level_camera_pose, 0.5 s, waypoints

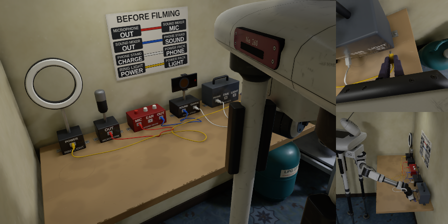R 402 529 1264, -36 84 41, 87 14 46, 11. Base. Camera 583, -3 44 90, 100 7 0
R601632566464584541587514546011 B500500500

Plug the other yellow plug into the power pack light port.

R594634564464584540587515546000
